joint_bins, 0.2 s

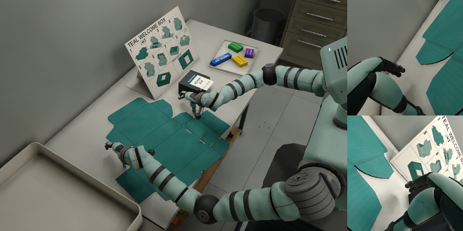R joints 66 36 -65 89 41 -100 114, 627 -141 871, 28 -19 -94, 91 -24 32, 81, tips 12 -10 103, 18 89 104, 3 90 105. L joints 52 24 -7 61 42 -53 7, 732 255 871, 34 1 -94, -91 24 -33, 81, tips 13 11 103, 18 -89 104, 3 -90 105. Torso joints 233. Base. Camera 179 734 1860, 35 -58 -73, -86 -51 0

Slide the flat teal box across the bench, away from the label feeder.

128 123 129 128 128 122 131 255 128 128 128 128 128 128 128 128 128 117 127 129 148 123 118 140 255 128 128 128 128 128 128 128 128 128 128 128 128 128
